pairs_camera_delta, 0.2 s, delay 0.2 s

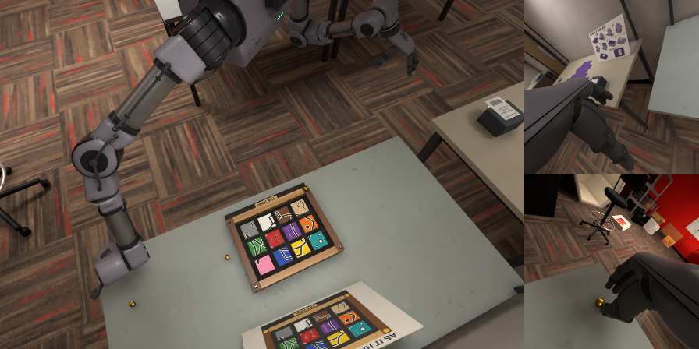R -488 309 976, 5 49 87, -81 -49 32, 26, tips 15 26 125, 22 67 125, 5 67 126, -11 40 66, -27 38 59. L 485 -391 1062, 4 49 87, -94 -27 20, 96, tips 15 12 123, 26 -105 124, 5 -106 125, -16 -106 122, -40 -102 103. Base. Camera 1031, -5 -49 -87

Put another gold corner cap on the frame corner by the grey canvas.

R: position x=-1 y=+0 z=+2 rotation rx=-0.1 ry=+0.0 rz=+0.3 grip=-1 thumb thumb_x=+0 thumb_y=+0 thumb_z=+0 index index_x=+0 index_y=+0 index_z=+0 ring ring_x=+0 ring_y=+0 ring_z=+0 little little_x=+0 little_y=+0 little_z=+0 | L: position x=+0 y=+0 z=+0 thumb thumb_x=+0 thumb_y=+0 thumb_z=+0 index index_x=+0 index_y=+0 index_z=+0 middle middle_x=+0 middle_y=+0 middle_z=+0 | base forward=+0 left=+0 turn_left=+0.0
